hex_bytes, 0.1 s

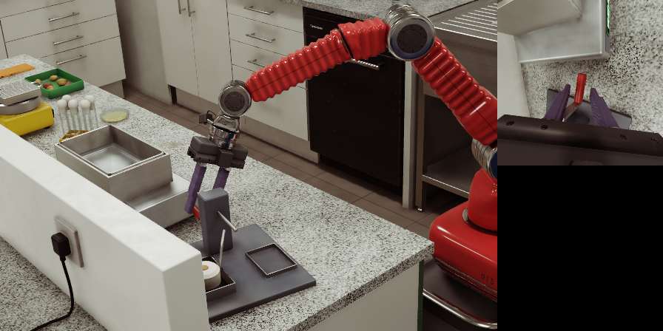R -175 900 1618, -37 91 -18, 81 41 41, 44. Camera 968, -3 44 90, 100 7 0

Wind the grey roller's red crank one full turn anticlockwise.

8037FD85A7F6800800C82
